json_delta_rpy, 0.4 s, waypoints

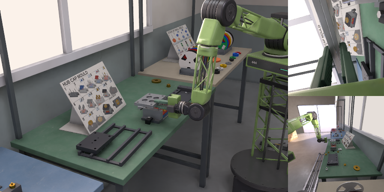R 921 -116 136, 42 -91 -4, -3 3 -100, 16. Base. Camera 1858 1102 788, -54 -76 -37, -81 59 -2

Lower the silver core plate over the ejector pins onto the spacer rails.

{"arm": {"position": {"x": -90.1, "y": -55.0, "z": -11.7}, "rotation": {"roll": -1.5, "pitch": -1.2, "yaw": 0.8}, "grip": 0.00}}
